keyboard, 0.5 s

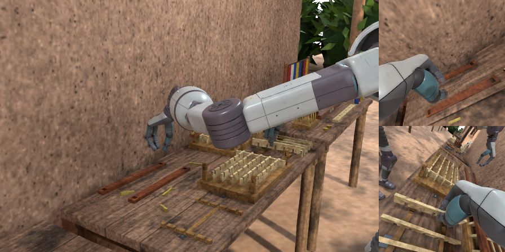R 412 679 1923, -1 100 1, -63 0 -77, 0, tips 22 46 152, 25 68 155, 9 54 80. L -117 581 1585, -1 100 0, 84 1 -55, 22, tips 21 -37 153, 30 -79 155, 6 -79 154. Base. Camera 754, 0 30 95, 100 0 0

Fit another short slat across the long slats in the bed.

R> a42 r78 s63 k1 e1 j1 middle 0 2 -1
